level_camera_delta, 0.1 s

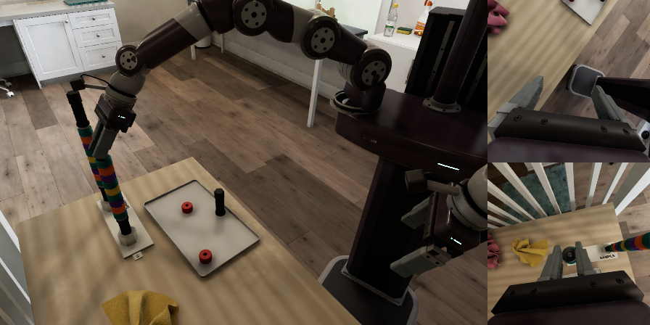R -342 429 630, -46 83 -32, -56 0 83, 27. L 277 436 358, -29 92 28, 47 -12 87, 94. Base. Camera 763, 0 60 80, 100 0 0

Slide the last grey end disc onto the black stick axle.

R500500500500500501474 L500500500500500500500 B500500500
